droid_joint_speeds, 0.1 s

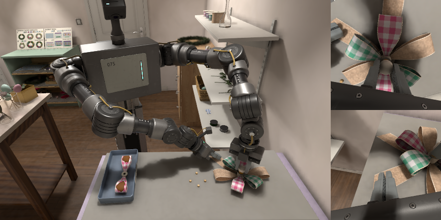R joints 78 -14 -112 69 -18 -12 -104, 524 280 37, 25 73 -64, 96 -11 25, 3. L joints 100 22 -128 64 -63 22 -105, 646 305 73, 1 1 -100, 86 51 1, 26. Torso joints 766. Base. Camera 1022 -162 688, -79 31 -53, 39 92 -4

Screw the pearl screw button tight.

[0.00, 0.00, 0.00, 0.00, 0.00, -0.01, 0.00, 0.94, 0.00, 0.01, 0.01, 0.02, 0.00, -0.01, 0.00, 0.64, 0.000, 0.000, 0.000, 0.00]
